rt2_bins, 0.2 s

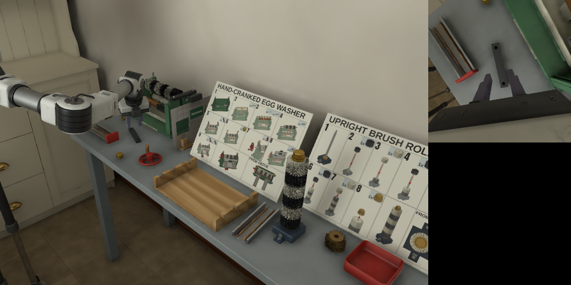R 689 126 851, -4 34 -94, 99 13 0, 35. Base. Camera 572 -1267 1529, 27 83 -49, 95 -32 0

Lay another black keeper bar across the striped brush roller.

0 128 128 126 128 128 128 173 128 128 128
